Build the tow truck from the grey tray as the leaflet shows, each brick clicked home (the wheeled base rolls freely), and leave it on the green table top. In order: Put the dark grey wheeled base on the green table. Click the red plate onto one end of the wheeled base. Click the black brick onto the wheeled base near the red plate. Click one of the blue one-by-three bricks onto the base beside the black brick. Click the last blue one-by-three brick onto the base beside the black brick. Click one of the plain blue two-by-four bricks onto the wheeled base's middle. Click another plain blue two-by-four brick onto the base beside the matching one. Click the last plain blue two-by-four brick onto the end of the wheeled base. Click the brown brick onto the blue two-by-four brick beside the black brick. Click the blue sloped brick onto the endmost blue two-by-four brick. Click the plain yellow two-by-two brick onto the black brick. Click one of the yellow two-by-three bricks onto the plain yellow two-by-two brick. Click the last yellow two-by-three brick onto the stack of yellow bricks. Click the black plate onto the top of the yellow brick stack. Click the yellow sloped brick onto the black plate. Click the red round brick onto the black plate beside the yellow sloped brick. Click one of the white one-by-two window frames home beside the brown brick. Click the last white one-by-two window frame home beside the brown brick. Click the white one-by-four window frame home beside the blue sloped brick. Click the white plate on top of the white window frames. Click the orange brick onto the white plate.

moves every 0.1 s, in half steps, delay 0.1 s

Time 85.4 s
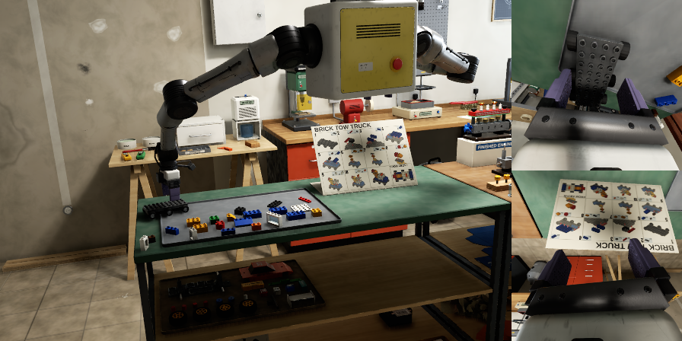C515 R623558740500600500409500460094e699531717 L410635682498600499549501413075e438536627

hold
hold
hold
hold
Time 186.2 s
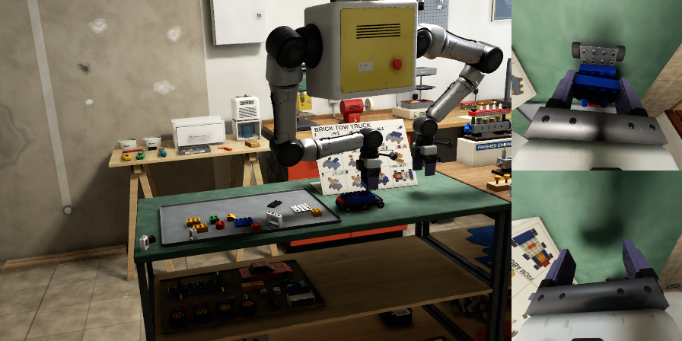C515 R659628700500600500522500403077e712520703 L602632676500600500515500401064e522586651

L529522505500488500500e531496505
L511518501e508494512
L501510502e499496509
L500504500e499498503
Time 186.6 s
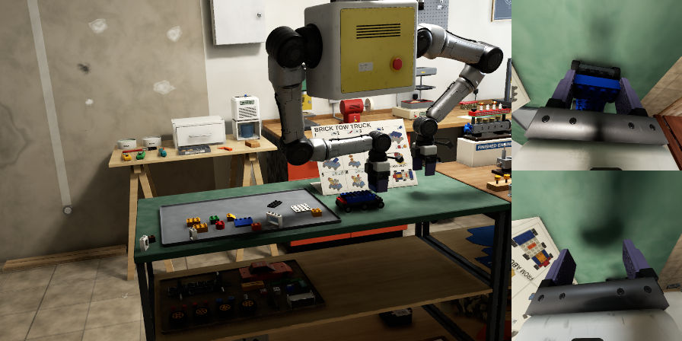C515 R659629700500600500522500403077e712520703 L608636677499600500523500403064e531585652

hold
hold
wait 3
L497510499
L496518499
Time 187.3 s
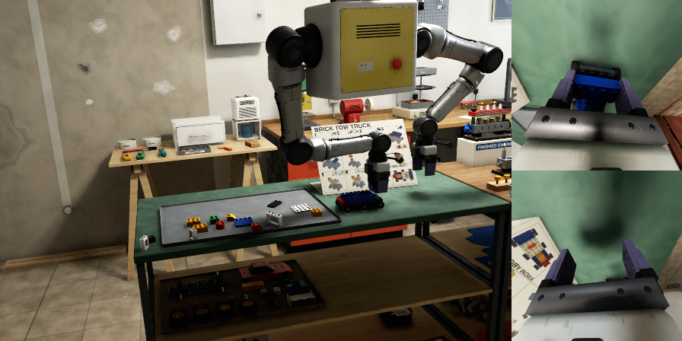C515 R659629700500600500522500403077e712520703 L608636677500600500523500403064e531585652

L493520498
L496516499
L498512501
L500508500
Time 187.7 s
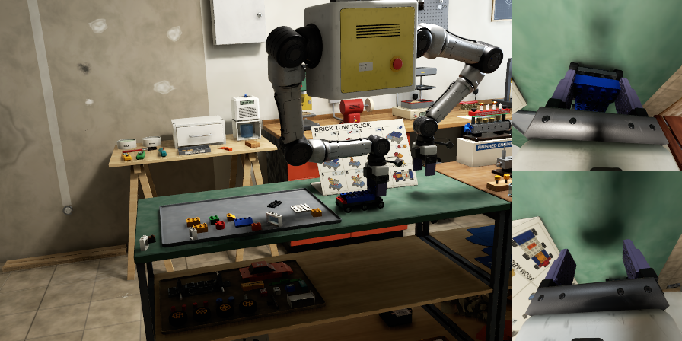C515 R659629700500600500522500403077e712520703 L607640677500600500523500403064e530585652

L500504500
L499504498
L497508499
L496512499
